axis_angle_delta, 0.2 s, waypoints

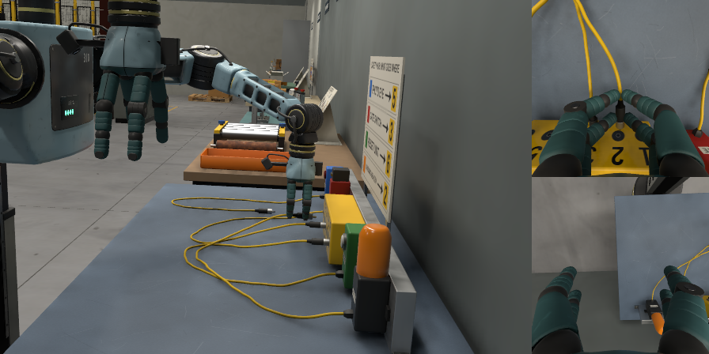R 328 -346 317, 0 0 -100, 0 100 0, 112, tips 19 -66 131, 19 66 131, -19 66 131, -19 -66 131. L 534 279 65, -1 -1 -100, -2 100 -1, 0, tips 19 9 130, 19 -8 130, -19 -12 131, -19 12 131. Base. Camera 527 -1039 427, -5 98 -21, 100 6 4

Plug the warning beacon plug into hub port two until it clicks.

right position: 0.0 0.0 0.0
left position: 0.5 0.0 -0.6; rotation: 0.49 -0.87 -0.07 0.5; gripper: 0.0; thumb: 0.0 -1.6 -0.8; index: 0.0 2.3 -1.3; middle: 0.0 2.6 -1.4; ring: 0.0 -2.7 -1.5
base: 0.0 0.0 0.0
